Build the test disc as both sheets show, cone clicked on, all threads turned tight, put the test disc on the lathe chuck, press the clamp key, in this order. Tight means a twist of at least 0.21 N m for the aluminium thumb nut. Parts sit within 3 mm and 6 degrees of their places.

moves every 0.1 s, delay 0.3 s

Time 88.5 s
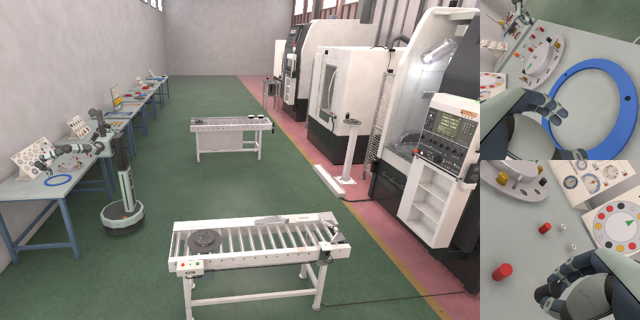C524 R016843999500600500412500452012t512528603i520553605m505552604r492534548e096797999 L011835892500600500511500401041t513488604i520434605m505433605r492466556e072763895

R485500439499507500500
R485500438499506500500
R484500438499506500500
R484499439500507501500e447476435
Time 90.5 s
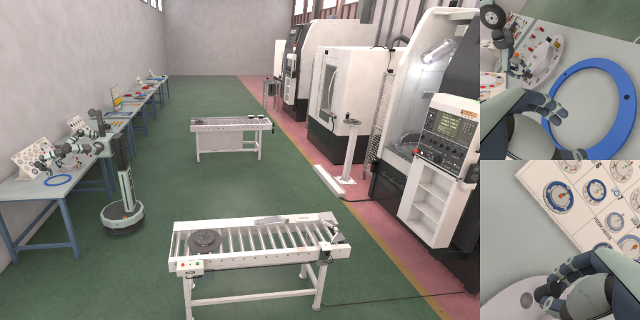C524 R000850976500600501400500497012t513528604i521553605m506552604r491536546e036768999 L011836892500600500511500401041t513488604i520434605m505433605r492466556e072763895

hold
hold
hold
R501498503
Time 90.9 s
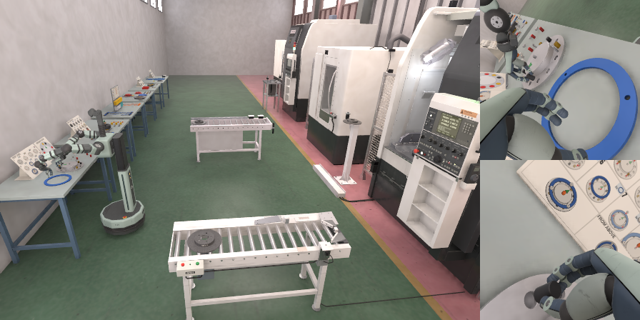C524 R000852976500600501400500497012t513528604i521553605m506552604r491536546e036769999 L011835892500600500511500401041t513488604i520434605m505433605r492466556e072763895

hold
hold
hold
R502502501
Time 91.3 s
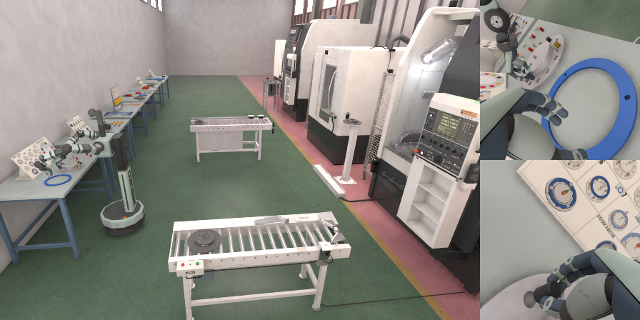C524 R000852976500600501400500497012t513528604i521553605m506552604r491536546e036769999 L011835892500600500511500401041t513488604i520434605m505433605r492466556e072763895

R503506501
R502509501t501515495
R502510501
R502509501
R501507501
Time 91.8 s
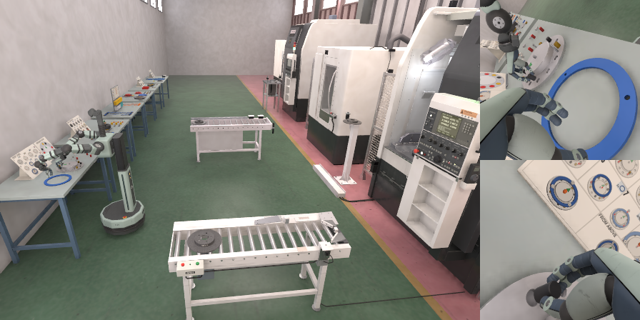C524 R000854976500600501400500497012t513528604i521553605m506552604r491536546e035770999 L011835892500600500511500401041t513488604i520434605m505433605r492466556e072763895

R501505501
R502504501
hold
R501500502
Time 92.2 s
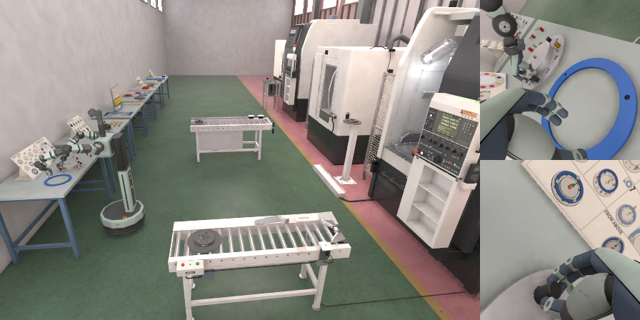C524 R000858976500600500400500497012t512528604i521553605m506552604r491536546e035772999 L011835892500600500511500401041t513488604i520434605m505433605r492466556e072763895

hold
hold
R501499501t502512496i498493497m499495498
R501500501t501504499i499497499m500498499
Rt500499500i500501500m500501500
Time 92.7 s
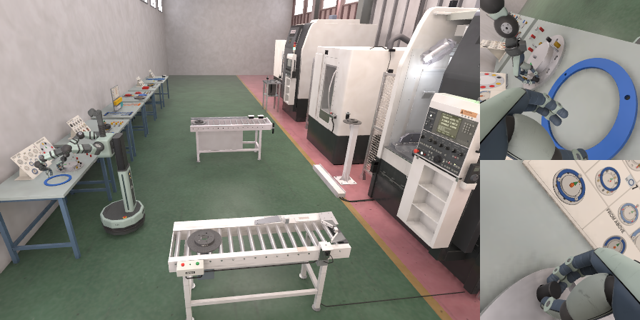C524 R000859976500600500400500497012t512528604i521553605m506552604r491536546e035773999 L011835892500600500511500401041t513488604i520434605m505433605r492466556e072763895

hold
Ri500501500m500501500
R501498501t500499500i500501500m500501500
R501494501t500497500i500503500m500503500
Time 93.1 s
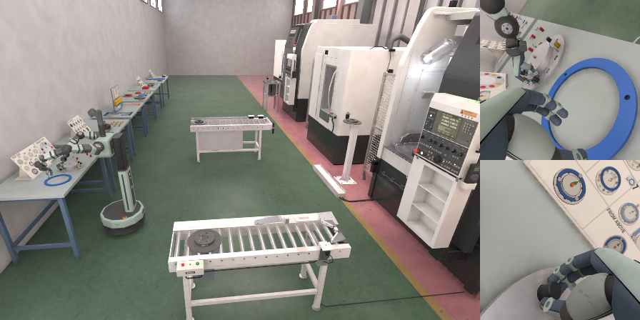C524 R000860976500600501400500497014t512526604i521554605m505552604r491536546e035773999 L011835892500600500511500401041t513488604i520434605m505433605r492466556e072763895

R501487501t500494500i500505500m500506500r500499502
R502478502r500498505
R502469504i499502500r500498506
R501463515r501498506
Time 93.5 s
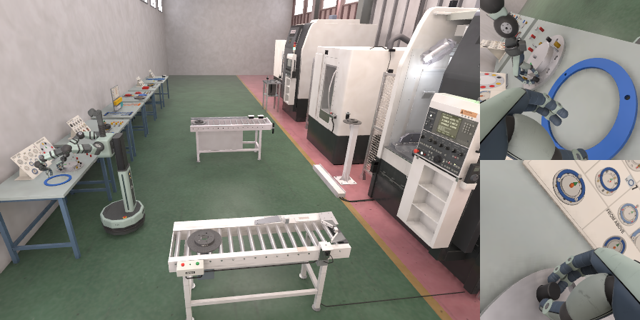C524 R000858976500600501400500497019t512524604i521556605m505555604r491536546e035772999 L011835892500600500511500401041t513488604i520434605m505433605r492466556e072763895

R502463530
R503476546499499500500r500500503e494479547
R503490557499498500500e493487556
R502498562500498499500m500500501e497491557
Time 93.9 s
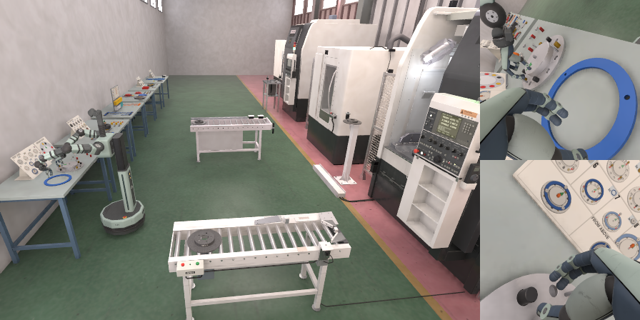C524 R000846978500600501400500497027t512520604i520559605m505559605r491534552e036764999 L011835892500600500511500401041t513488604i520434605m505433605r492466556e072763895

R503500562e502494556
R504500562500499500500e506497557
R503499562500498500500e511499558
R503499562500498500500e515501557
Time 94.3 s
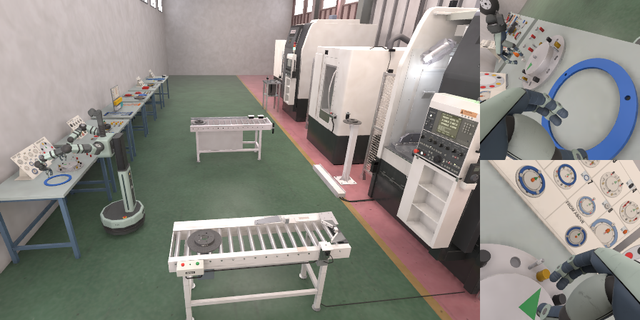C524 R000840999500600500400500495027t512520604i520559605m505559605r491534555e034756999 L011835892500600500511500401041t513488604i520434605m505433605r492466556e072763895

R503500562500498500500e520505556
R503500562e524508555
R503501560500499500500e527511551
R503503552500498500500e525513541
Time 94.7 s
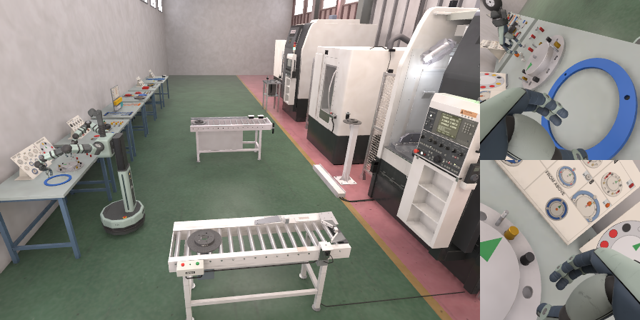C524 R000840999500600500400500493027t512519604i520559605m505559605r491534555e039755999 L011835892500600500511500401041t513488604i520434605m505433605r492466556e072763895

R503508541e520515531
R501512525500499500500
R501514511
R501510503
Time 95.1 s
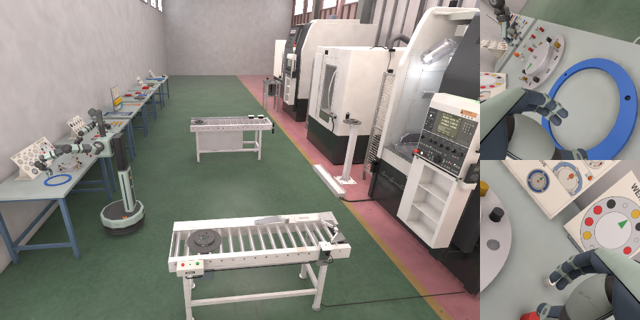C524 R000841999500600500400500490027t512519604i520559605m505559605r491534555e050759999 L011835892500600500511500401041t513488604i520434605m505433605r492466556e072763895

hold
hold
hold
hold
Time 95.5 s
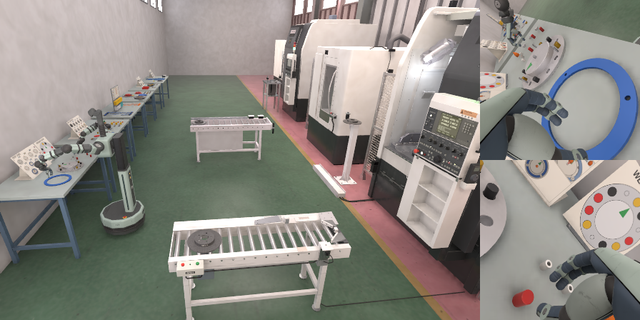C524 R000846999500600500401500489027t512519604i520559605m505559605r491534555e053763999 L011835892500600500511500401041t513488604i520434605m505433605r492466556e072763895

hold
hold
R501500499
hold
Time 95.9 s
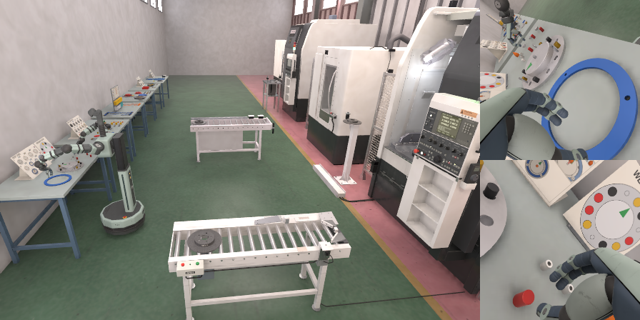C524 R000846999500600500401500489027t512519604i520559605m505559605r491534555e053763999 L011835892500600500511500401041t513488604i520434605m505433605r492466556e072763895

R501499500
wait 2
R500507501t501497501i500502501m500502500
R500515500500499500500
R499520500i500502500
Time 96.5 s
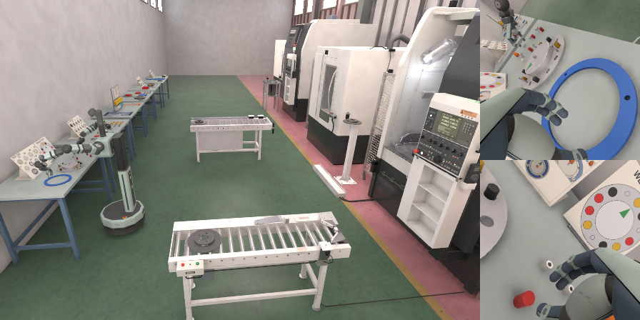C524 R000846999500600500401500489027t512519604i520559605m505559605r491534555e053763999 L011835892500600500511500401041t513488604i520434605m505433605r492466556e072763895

R499521501
R500519501
R501515500
R501511500
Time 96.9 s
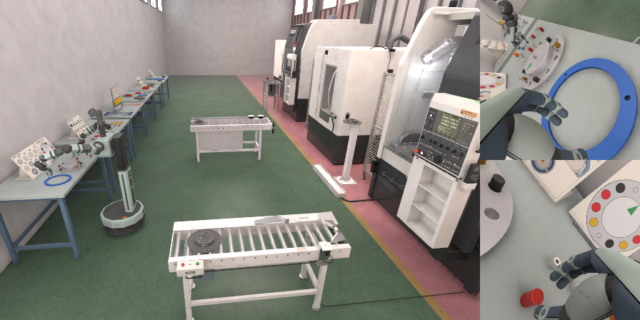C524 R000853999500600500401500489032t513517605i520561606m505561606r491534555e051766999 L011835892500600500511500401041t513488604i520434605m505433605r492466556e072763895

R501507500
R501503500
hold
hold
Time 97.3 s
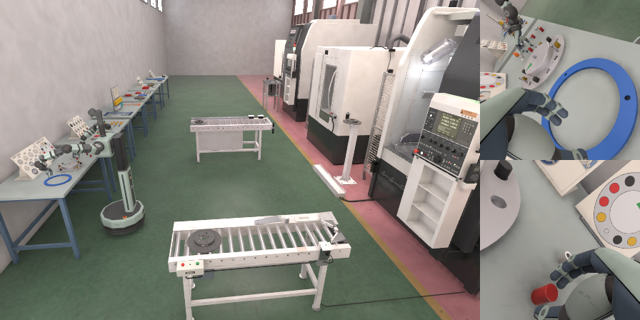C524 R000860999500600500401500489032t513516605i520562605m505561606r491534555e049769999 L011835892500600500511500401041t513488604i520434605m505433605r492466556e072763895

hold
R502500501t500505500i500497500m500496500
Rt500509500i500493500m500492500
Rt500512500i500490500m500490500
R501500500t500506500i500495500m500494500
Rt500505500i500495500m500495500
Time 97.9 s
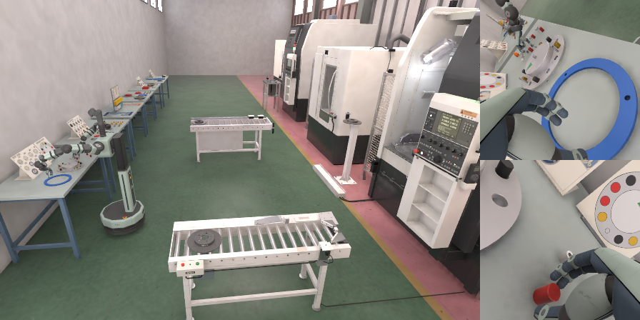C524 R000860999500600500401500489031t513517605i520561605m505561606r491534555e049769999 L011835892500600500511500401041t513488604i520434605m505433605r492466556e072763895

Rt500505498i500498499m500498499
Rt501513495i499494498m500495497r500500498
Rt502520493i498491497m499492496
R501496501t501514495i499493498m499494497r500500497
